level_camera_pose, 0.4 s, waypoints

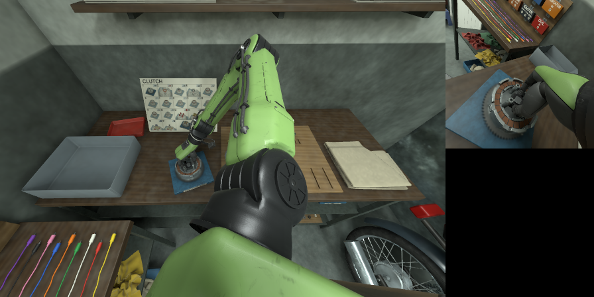R -162 596 372, -1 100 -1, -91 -1 -41, 15, tips 15 26 124, 15 67 126, 6 43 69, -10 41 61. Base. Head -66 52. Camera 670, 0 79 61, 100 0 0
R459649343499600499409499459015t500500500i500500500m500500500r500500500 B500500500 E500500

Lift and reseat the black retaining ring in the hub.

R460648343499600499409499459000t501508498i501492498m500500496r500500497
